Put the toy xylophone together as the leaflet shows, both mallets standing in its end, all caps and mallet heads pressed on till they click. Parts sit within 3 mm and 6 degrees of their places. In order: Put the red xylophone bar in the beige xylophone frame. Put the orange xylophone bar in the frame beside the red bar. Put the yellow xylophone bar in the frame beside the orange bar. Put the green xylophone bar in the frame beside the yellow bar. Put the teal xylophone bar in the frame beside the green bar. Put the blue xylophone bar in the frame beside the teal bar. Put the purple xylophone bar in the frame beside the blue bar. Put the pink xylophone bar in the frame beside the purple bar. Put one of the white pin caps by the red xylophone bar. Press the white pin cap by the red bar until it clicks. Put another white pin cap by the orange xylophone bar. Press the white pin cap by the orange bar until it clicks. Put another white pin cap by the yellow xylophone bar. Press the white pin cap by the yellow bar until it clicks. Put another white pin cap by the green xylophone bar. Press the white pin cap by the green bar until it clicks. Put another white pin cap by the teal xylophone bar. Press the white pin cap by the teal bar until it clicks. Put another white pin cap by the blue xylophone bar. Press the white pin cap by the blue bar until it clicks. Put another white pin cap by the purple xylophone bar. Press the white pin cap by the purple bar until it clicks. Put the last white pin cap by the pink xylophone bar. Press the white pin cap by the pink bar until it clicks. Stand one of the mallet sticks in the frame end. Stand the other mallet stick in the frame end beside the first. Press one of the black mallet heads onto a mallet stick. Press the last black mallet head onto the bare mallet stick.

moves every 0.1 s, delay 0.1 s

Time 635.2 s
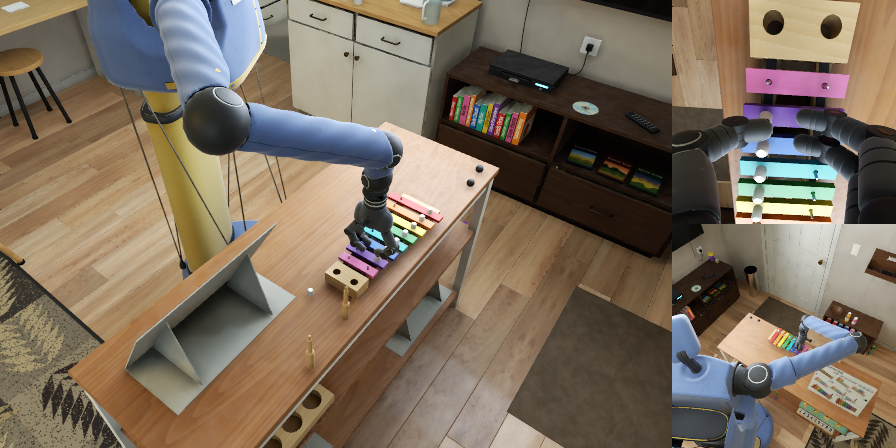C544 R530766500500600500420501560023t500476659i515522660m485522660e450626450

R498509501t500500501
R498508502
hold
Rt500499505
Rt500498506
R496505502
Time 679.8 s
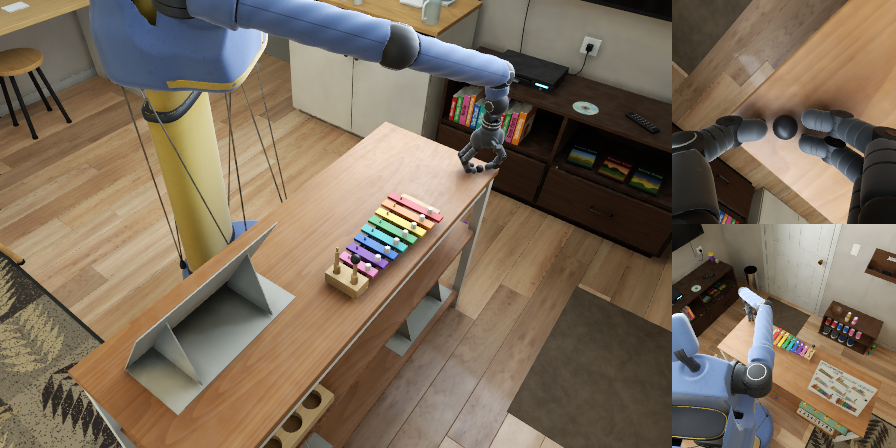C544 R631780612500600500401500486032t500472658i515526660m485527660e540648571

Rt500503500i500495500m500496500
Rt500503500i500495500m500496500
Rt500503500i500495500m500496500
Rt500503500i500495500m500496500
Rt500504500i500495500m500496500
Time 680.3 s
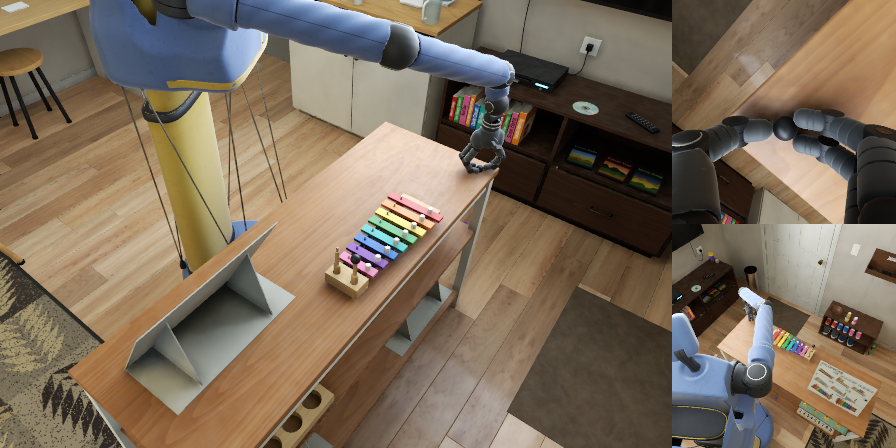C544 R631780612500600500401500486020t500477659i515519660m485520660e540648571

Rt500499500i500501500m500495500
Rt500501499i500498499m500499500
Rt500505497i500495497m500497498
Rt500508496i500494497m500497498
Rt500507497
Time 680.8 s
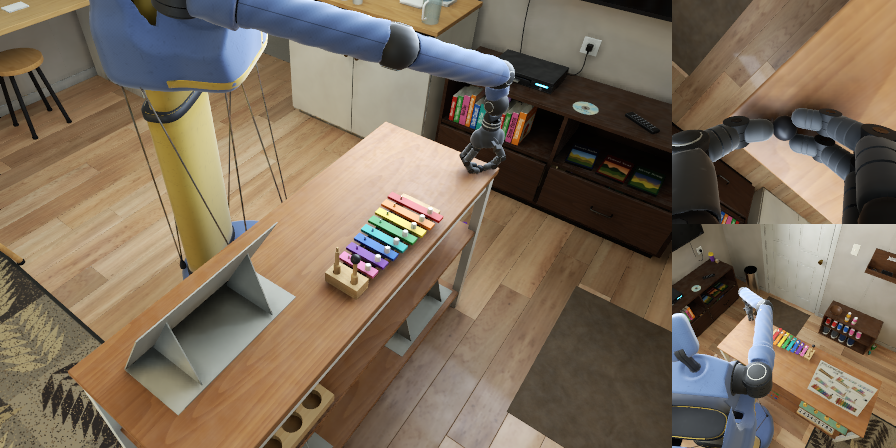C544 R631780612500600500401500486016t500478658i515517660m485517660e540648571

R498497500i500493497m500496498
R498494500t500506498m500495498
R498490500
R494479497
R489469491
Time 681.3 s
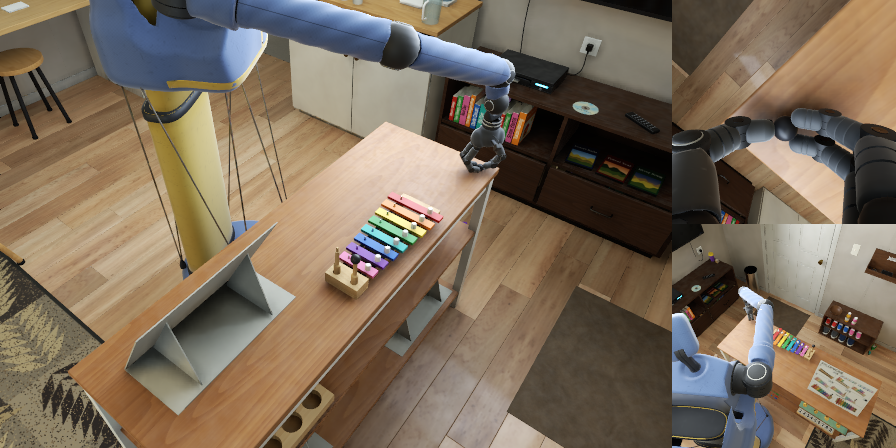C544 R631778612500600500401500486015t500479658i515516660m485517660e541646569

R479468479
R469473471t500508497i500492497m500494497
R463479465t500508496i500491496
R462484464t500509496m500493496e485487446
R462487464e483488450
